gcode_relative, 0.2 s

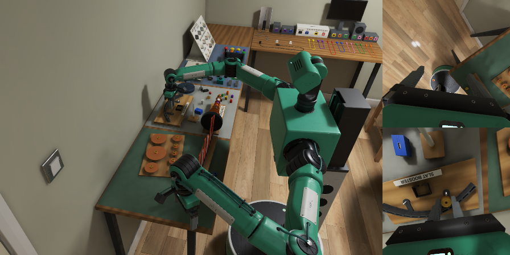R 694 -458 87, 0 -1 -100, 20 98 -1, 26. L 499 455 284, 0 0 -100, 55 -84 0, 110. Base. Camera 424 1045 1116, 8 -78 -62, -99 -10 1

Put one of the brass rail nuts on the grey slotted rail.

T1 G91 G1 X-1.3 Y0.1 Z-11.5 A0.0 B0.0 C0.0 S0.0
